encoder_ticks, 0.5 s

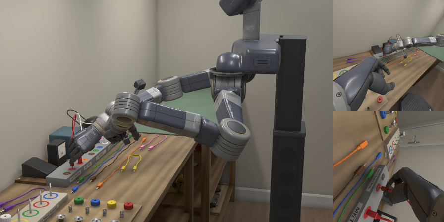R joints -17 75 -87 40 52 -31 -27, 645 218 71, 68 -8 -73, 9 100 -3, 1, tips 16 35 124, 16 57 124, 7 45 63, -10 43 56, -22 42 51. L joints 95 75 -66 75 125 -100 -15, 357 419 241, -24 -67 -70, -94 34 0, 13, tips 15 -27 125, 15 -67 125, 6 -43 74, -10 -40 66, -21 -39 59. Torso joints 590. Base. Camera -113 1830 681, 24 -94 -24, -97 -24 0
1854,2900,1062,2508,2640,1697,1746,1,16,35,124,16,57,124,7,45,63,-10,43,56,-22,42,51,3124,2903,1298,2902,3475,915,1873,13,15,-27,125,15,-67,125,6,-43,74,-10,-40,66,-21,-39,59,590,0,0,2048

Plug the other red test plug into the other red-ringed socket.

1810,2905,1123,2394,2819,1638,1562,0,21,71,105,23,23,104,7,45,63,-10,43,56,-21,42,51,3123,2904,1298,2902,3475,916,1874,13,16,-27,124,15,-67,125,6,-43,74,-10,-41,65,-22,-39,60,590,0,0,2048
